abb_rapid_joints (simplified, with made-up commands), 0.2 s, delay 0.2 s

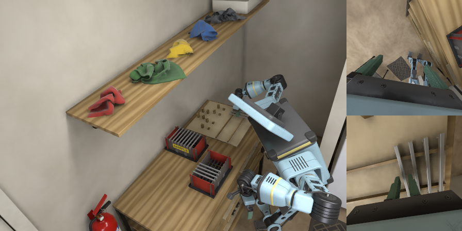R joints 101 135 -103 114 -90 64 19, 99 -643 862, 1 0 -100, -66 -75 0, 21. L joints 8 122 31 127 121 -80 48, 365 318 1085, 0 0 -100, 0 -100 0, 110. Torso joints 422. Base. Camera 643 1025 2275, 0 -79 -62, -98 11 -14
T_ROB_R: MoveAbsJ [100.7,134.7,-102.9,113.7,-90.0,64.5,19.3], v10, fine, tool0;
T_ROB_R: g_MoveTo 21.0;
T_ROB_L: MoveAbsJ [7.9,122.0,31.4,126.7,121.0,-80.5,47.6], v10, fine, tool0;
T_ROB_L: g_MoveTo 110.0;
Set_torso [421.8];
Set_base [0.0,0.0,0.0];

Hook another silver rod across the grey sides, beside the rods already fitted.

T_ROB_R: MoveAbsJ [101.7,134.4,-104.0,113.6,-90.8,64.3,19.6], v30, fine, tool0;
T_ROB_L: MoveAbsJ [7.9,122.0,31.4,126.7,120.9,-80.4,47.6], v10, fine, tool0;
Set_base [0.1,0.0,0.0];
